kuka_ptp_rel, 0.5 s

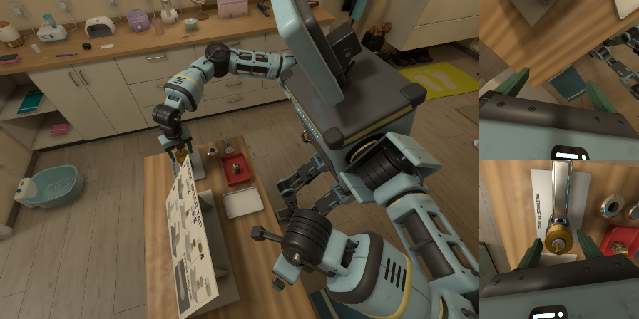R joints 129 23 -110 73 -75 79 120, 607 -157 124, 0 -1 -100, -96 -30 0, 68. L joints 145 77 -98 123 106 -103 -4, 383 371 239, 0 0 -100, -78 -63 0, 110. Torso joints 397. Base. Camera 515 457 825, -15 -59 -80, -96 28 -3

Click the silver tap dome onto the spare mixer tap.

R: PTP_REL {A1 1.53, A2 0.05, A3 0.78, A4 -0.27, A5 0.90, A6 1.84, A7 -0.32}
R: GRIP(68.0)
